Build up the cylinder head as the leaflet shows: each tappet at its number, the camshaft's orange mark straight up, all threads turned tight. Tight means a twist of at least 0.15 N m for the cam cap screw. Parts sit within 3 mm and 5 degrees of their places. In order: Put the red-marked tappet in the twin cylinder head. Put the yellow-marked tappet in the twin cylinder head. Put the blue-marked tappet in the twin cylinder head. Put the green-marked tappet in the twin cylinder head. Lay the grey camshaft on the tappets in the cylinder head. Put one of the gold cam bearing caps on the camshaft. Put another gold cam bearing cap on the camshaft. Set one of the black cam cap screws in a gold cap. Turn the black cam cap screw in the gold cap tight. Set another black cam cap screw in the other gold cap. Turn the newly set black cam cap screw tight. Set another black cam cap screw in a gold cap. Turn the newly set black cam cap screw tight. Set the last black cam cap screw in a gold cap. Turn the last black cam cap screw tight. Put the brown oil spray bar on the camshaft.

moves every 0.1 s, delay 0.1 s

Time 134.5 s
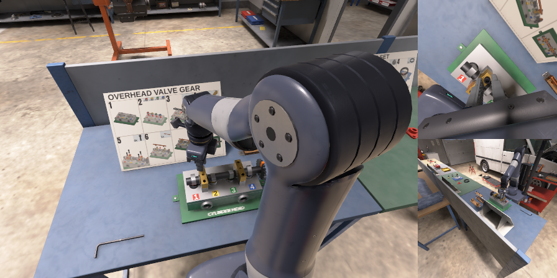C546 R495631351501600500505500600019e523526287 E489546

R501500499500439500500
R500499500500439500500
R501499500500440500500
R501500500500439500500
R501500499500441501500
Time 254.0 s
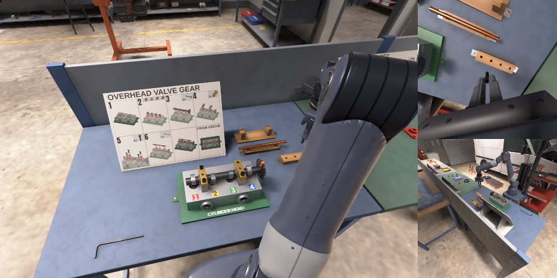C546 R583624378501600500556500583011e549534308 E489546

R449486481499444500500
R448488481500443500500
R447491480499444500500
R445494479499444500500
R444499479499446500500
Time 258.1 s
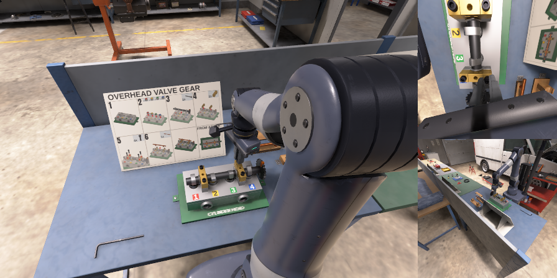C546 R526630357502600500475500597011e529525287 E489546

R499501499500561501500
R499500499501560501500
R499500499501560501500
R499500499501561501500
R499500500500561501500
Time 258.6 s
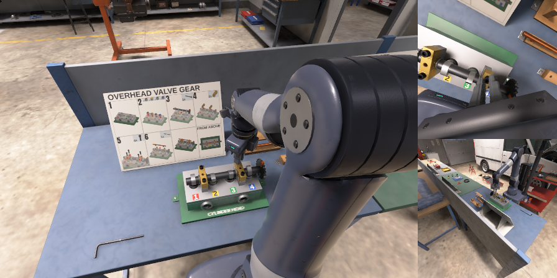C546 R526631356502600500569499573011e530525287 E489546

R499500500500560502500
R499500500501561502500
R499500500501562501500
R500500500500560501500
R500500500500559501500
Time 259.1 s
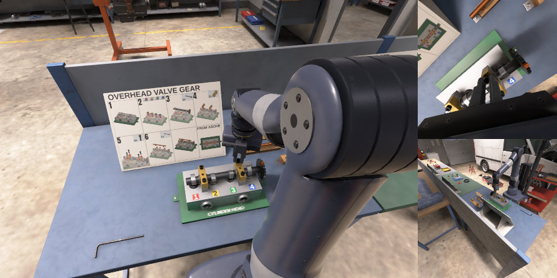C546 R525631356501600500595499468011e530525287 E489546

R500500500500561501500
R500500500501559501500
R500500500501560501500
R500500499501561501500
R500500499500559501500
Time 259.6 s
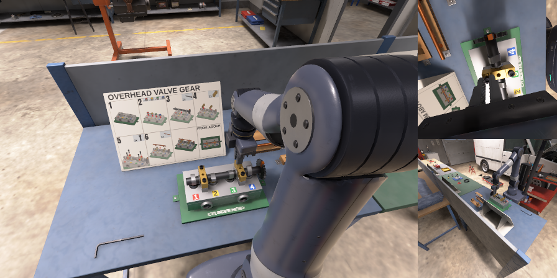C546 R525631357501600501502501400011e530525287 E489546

R501500499500561501500
R501500499500552501510
R500500498500511500508
R500500498500465499500
R500500500500445499500
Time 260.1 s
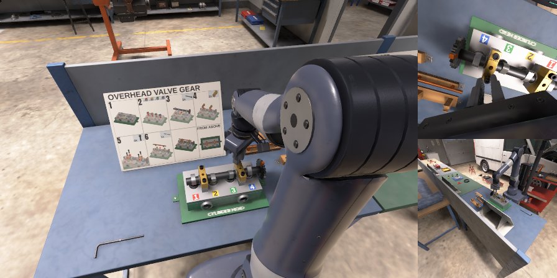C546 R525631356501600501437501422019e530525287 E489546

R501500500500440500500
R501499500499441500500
R501499500500439499500
R500500500500439499500
R500500499500439500500
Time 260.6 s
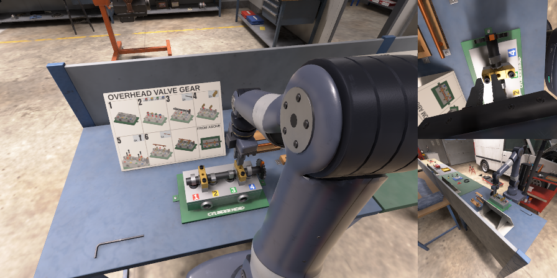C546 R525631357501600501538500408019e530525287 E489546

R500499500499439500500
R501499500500441499500
R501500500500440499500
R500500499500440499500
R500499499500440500500
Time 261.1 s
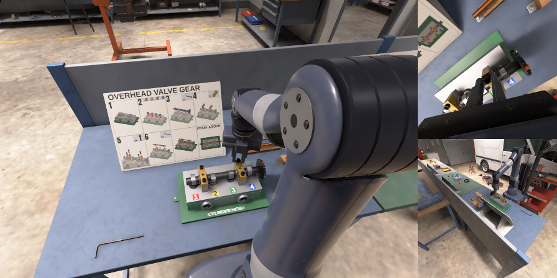C546 R525631357501600500600499495019e530525287 E489546

R500499499500440500500
R501499500500441499500
R501500500500440499500
R501500500500439499500
R500500500500440499500
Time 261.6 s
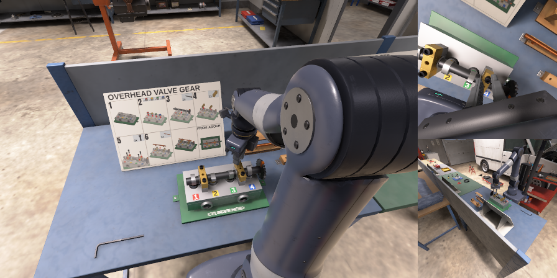C546 R525630356501600500538499593019e530525287 E489546

R500499500500440499500
R501499500500441500500
R501499499500439500500
R500500499500440499500
R500500500500440499500
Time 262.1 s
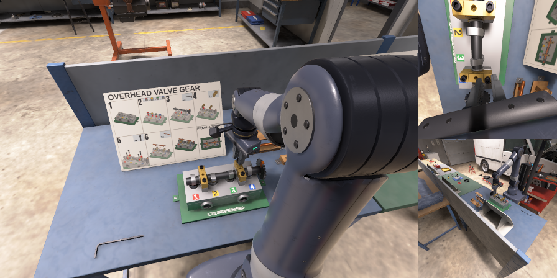C546 R525630356501600500432500573019e530525286 E489546

R500500500500445499500
R501499500500466500500
R501499500500488500500
hold
hold
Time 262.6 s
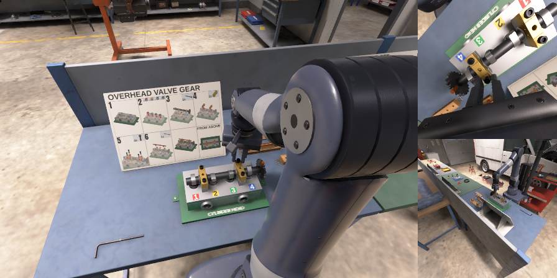C546 R525630357501600500402501518019e530525287 E489546

R500500499
hold
R500500500500514500481
R501500500500537501500
R501500500500553501500
R500500500500560501500
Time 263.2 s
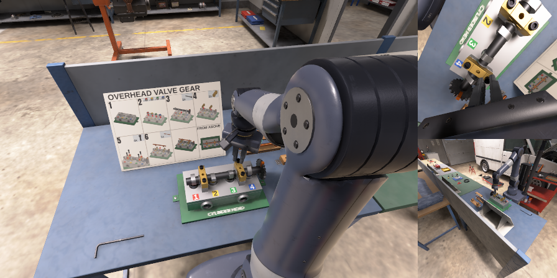C546 R525630357501600500421501561011e530525287 E489546

R500500499500560500500
R500500499500560500500
R500500499500560501500
R500500499500560501500
R500500499500561501500
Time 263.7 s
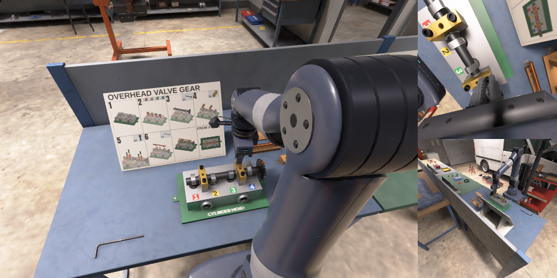C546 R525630357501600500520499598011e530525287 E489546

R500500499500560501500
R500500499500560501500
R500500499500560501500
R500500499500560501500
R500500498500560501500
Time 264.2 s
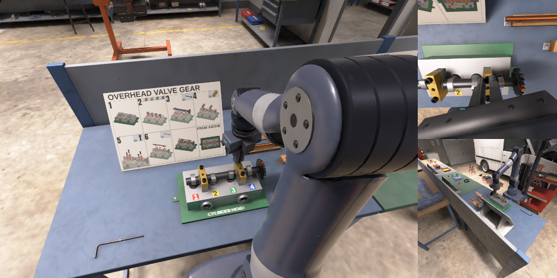C546 R525630357501600500594499535011e530525287 E489546

R500500498500560501500
R499500498500560501500
R499500498500559501500
R499500499500561501500
R499500499500560502500
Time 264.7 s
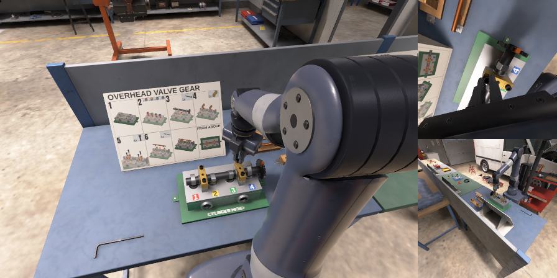C546 R525630357502600501572499431011e529525286 E489546

R499500499500561502500
R499500499500561501500
R499500499500560501500
R499500499501560501500
R499500499501561501500
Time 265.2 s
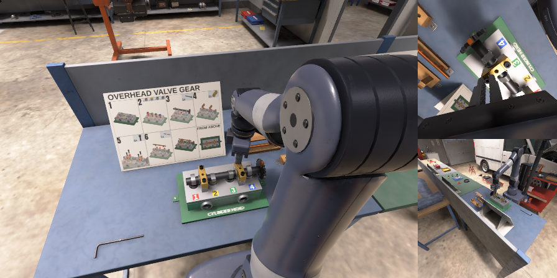C546 R525631357501600500468501405011e530525287 E489546

R499500499500533501510
R499500499500485500508
R499500499500452500500
R500499500500441500500
R501499500500439500500
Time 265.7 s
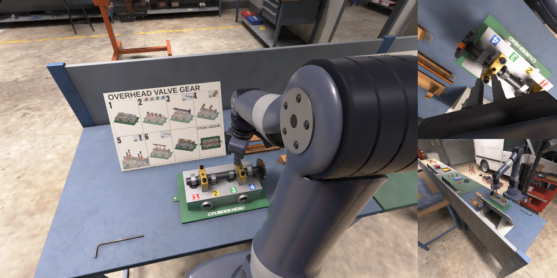C546 R525631356501600501484501401019e530525287 E489546

R501499500500440499500
R501500500500440499500
R500500500500440500500
R500500499499440500500
R500500499500440499500
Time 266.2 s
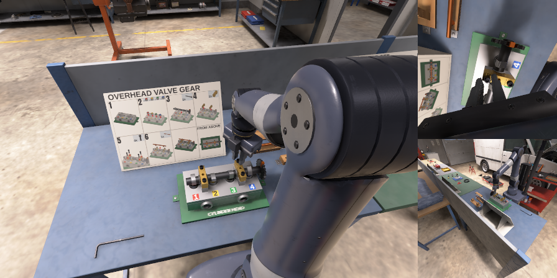C546 R525630356501600500582500443019e530525287 E489546

R500500500500441499500
R501499500500441499500
R501500500500439500500
R501500499500440500500
R500500499500440499500
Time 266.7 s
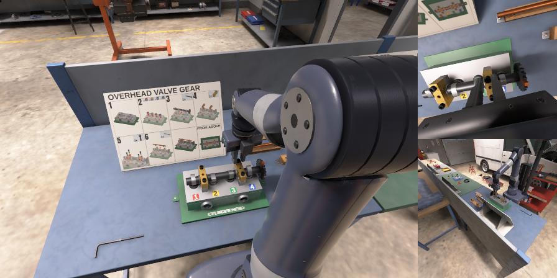C546 R525631356500600500592499540019e530525287 E489546

R500499500500441499500
R500499500500440499500
R501500500500439499500
R501500500500440499500
R501500500500440499500
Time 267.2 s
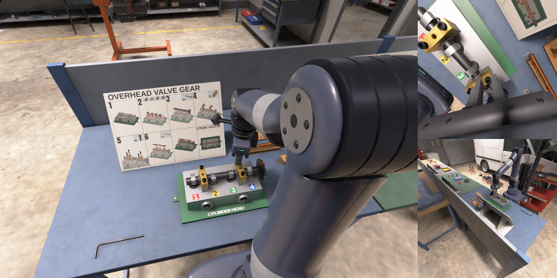C546 R525631356501600500505500600019e530525287 E489546

R500500499500440500500
R500500499500439500500
R501499500500439499500
R501499500500440499500
R500500500500453499500
